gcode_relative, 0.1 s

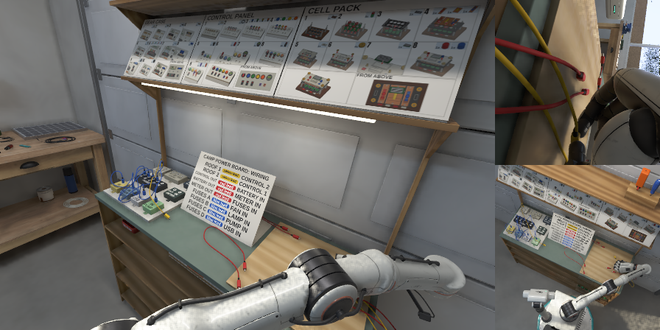R 671 -222 26, 51 63 -59, -78 63 0, 0, tips 23 51 154, 26 78 157, 9 62 91, -14 58 81, -31 58 73. Base. Camera 15 -239 662, 78 48 -40, 55 -84 6

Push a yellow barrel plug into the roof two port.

G91 G1 X-5.6 Y1.4 Z15.9 A-0.6 B2.4 C-1.4 S0.0
M100 (thumb) 0.0 -1.4 0.9
M100 (index) -0.5 1.4 0.8
M100 (middle) 0.0 1.0 -0.8
